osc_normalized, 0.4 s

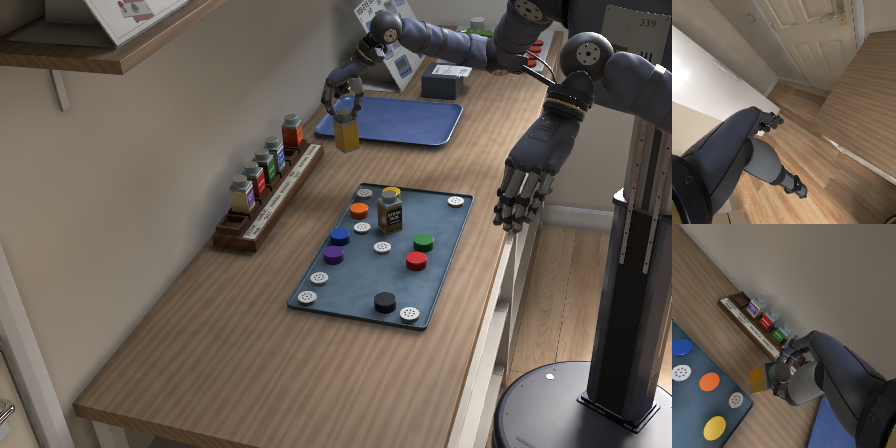R 262 -616 1100, 0 1 -100, 67 -74 -1, 28, tips 15 26 124, 24 69 125, 6 69 125, -10 43 56, -22 42 51. L 565 84 1265, 0 0 -100, -100 0 0, 96, tips 15 12 123, 21 -106 124, 4 -106 125, -13 -107 122, -28 -104 102. Base. Camera 1422 618 1882, -56 -63 -54, -71 70 -7

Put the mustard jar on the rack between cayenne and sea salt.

[0.030, -0.509, 0.047, 0.004, -0.004, -0.462, 0.73, 0.000, 0.000, 0.000, 0.000, 0.000, 0.000, 0.000, 0.000, 0.000, 0.000, 0.000, 0.000, 0.000, 0.000, 0.000, 0.000, 0.000, 0.000, 0.000, 0.000, 0.000, -1.00, 0.000, 0.000, 0.000, 0.000, 0.000, 0.000, 0.000, 0.000, 0.000, 0.000, 0.000, 0.000, 0.000, 0.000, 0.000, 0.000, 0.000, 0.000]
